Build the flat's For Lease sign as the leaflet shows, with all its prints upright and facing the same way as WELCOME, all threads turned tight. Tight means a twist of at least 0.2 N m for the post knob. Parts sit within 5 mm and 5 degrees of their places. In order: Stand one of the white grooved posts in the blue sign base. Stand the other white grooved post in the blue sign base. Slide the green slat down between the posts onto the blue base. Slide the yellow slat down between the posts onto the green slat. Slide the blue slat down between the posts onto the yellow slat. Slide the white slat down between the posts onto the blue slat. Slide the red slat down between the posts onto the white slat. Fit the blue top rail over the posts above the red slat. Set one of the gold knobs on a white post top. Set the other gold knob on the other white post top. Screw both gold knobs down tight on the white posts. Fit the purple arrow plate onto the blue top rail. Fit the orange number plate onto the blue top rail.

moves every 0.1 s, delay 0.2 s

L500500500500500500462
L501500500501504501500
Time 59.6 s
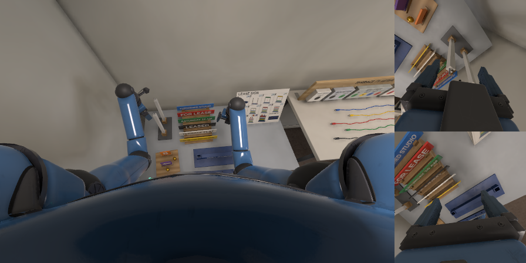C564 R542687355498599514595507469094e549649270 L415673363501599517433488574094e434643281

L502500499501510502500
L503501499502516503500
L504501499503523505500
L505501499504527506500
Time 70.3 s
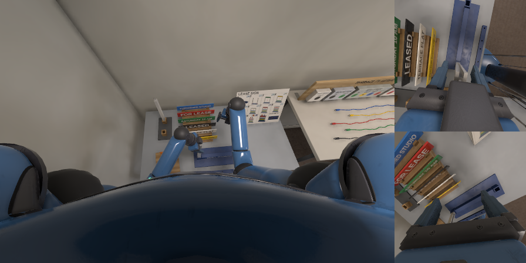C564 R542687355498599514595507469094e549649270 L503696316542591505510500401056e442651243

hold
hold
L497495499
L493486499
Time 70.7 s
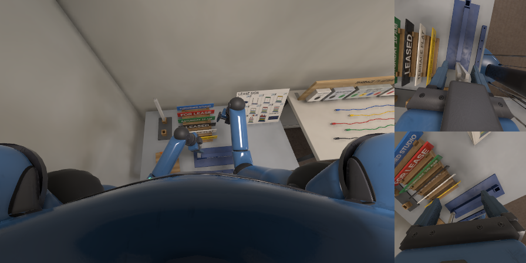C564 R542687355498599514595507469094e549649270 L503696316542591505510500401056e442651243

L488477499
L483469498
L475471498500497501500
L465480499501494502500
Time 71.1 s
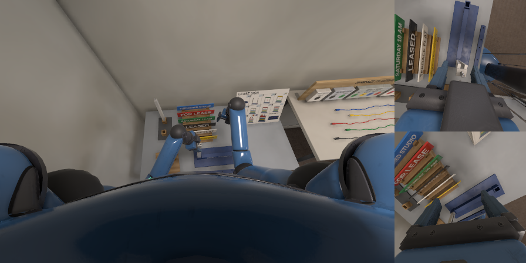C564 R542687355498599514595507469094e549649270 L498686316542591505511500401056e441651242

L455487499501491503500
L446490499501488503500
L440492499501487504500
L438493501501487504500
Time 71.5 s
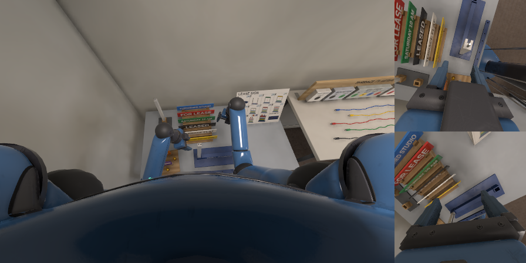C564 R542687355498599514595507469094e549649270 L478679315538592512524502403056e441651234

L437494503501486503500
L437496504502486503500
L437497505502486504500
L437498505502485503500
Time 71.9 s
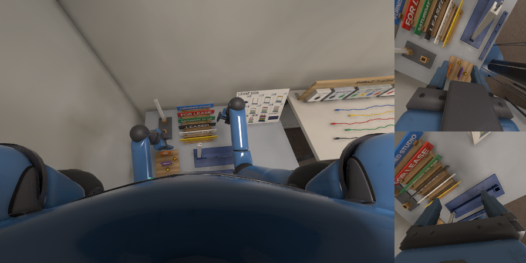C564 R542687355498599514595507469094e549649270 L447676316530593522545506411056e446650230

L437498505503485503500
L437498504503486503500
L440498503502487502500
L445499503502488501500
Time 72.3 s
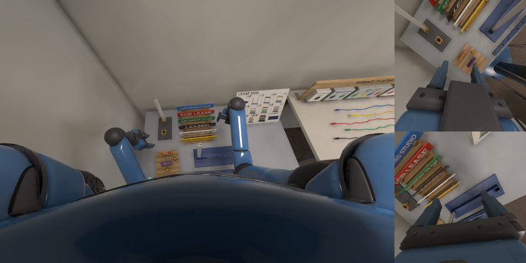C564 R542687355498599514595507469094e549649270 L420674317521593531563511423056e448651236

L455499503502490501500
L468499502502493501500
L482499501501496501500
L493500500500498501500
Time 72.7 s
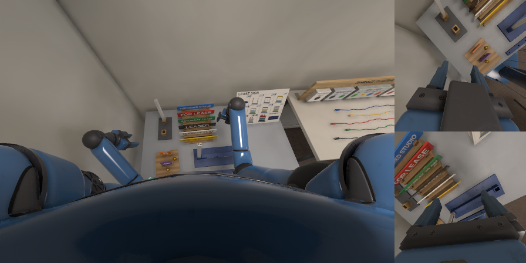C564 R542687355498599514595507469094e549649270 L404674318517592536572513432056e445651243

hold
hold
hold
B500500495
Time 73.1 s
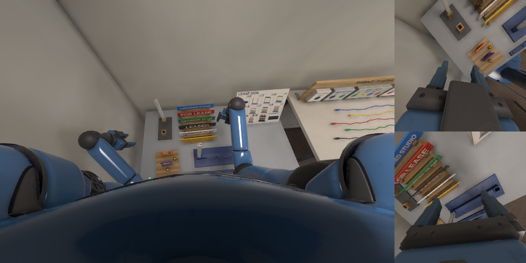C564 R542687355498599514595507469094e549649270 L402674318516592536573514433056e444651244

B499500486
L500499500 B499499476
B499498467
B498498459
